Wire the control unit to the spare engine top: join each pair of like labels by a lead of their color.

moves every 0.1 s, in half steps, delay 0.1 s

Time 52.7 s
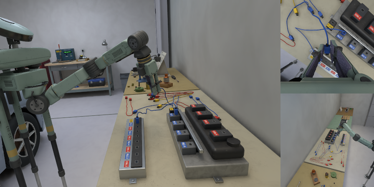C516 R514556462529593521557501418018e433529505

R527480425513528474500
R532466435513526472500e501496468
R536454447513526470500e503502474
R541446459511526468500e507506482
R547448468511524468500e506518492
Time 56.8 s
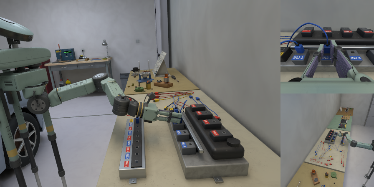C516 R534581438596528501501499400018e438554520

R500498500500500498513
hold
R500500500
hold
hold
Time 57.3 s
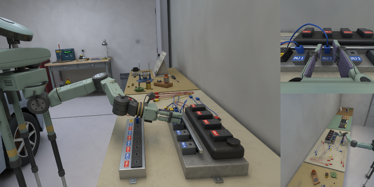C516 R534580438596527501501499400031e438554520

hold
R494498500
R484496499
R468484499500496504500
R452470498500490510500
R448450496499482518500e495452478
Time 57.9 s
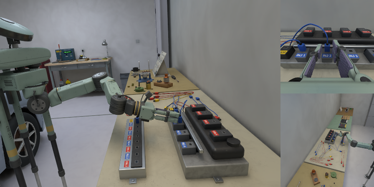C516 R528577438595530503504499400031e438551520

R454434496499476524500
R466418497497472528500
R476414505495470528500
R477422521493470528500
R473442543493472528500
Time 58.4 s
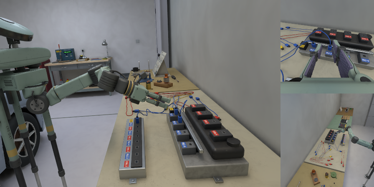C516 R518556440581554525529499404031e436538509

R470462561491472528500
R470478571489472526500
R467490577489472526500
R467498581487470526500
R469504579487470526500
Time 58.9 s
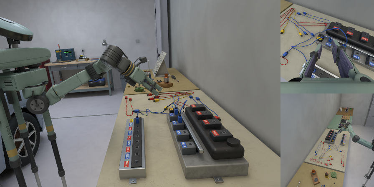C516 R511552457561571534550499413031e434534513

R471508579485472524500
R469510579485472522500
R469510581483472521500e483494543
R469512579481470521500e478490545
R469512581479470521500e476492549
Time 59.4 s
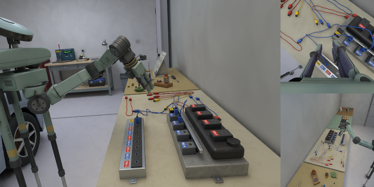C516 R502555480534588534572499431031e430534524

R469510579479472519500e472490553
R469510581479472517500e472494553
R469512581479472517500e470498555
R469516579477472517500e464498557
R469520581475472515500e464506561
